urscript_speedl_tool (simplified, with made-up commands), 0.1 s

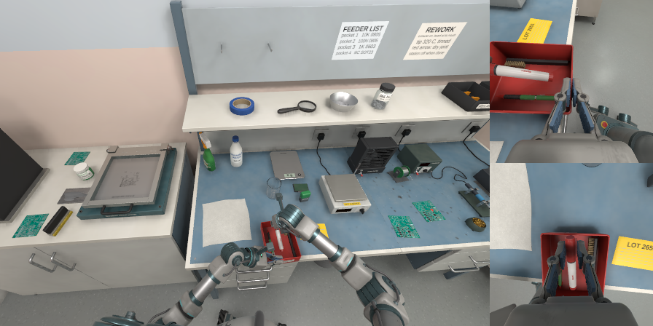R 136 850 429, -9 93 36, 98 2 19, 19. L 133 880 287, 81 58 11, 14 0 -99, 2. Base. Camera 932, 0 73 68, 100 0 0

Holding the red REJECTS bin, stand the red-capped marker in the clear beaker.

right: speedl(in_tool([0.225, 0.027, -0.038, 0.14, 0.69, -0.20]), a=5)
right: rq_move(255)
left: speedl(in_tool([0.000, 0.000, 0.000, 0.00, 0.00, 0.00]), a=5)
left: rq_move(255)
set_base([0.000, 0.000, 0.00])
